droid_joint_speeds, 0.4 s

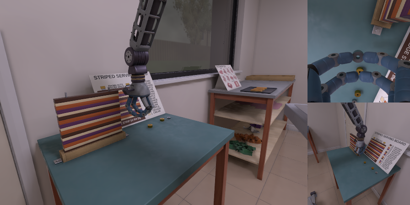R joints 19 52 94 0 34 -16, 755 -194 925, 0 0 -100, 100 -4 0, 15, tips 19 -16 131, 18 15 131, -18 8 128, -18 -8 128. Torso joints 558. Base. Camera 385 331 1132, 48 -85 -23, -87 -49 -4

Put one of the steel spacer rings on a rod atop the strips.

[-0.08, -0.42, 0.09, 0.01, 0.33, -0.09, 1.00, 0.000, 0.000, 0.000, 0.000, 0.000, 0.000, 0.000, 0.000, 0.000, 0.000, 0.000, 0.000, 0.000, 0.000, 0.000, 0.000]
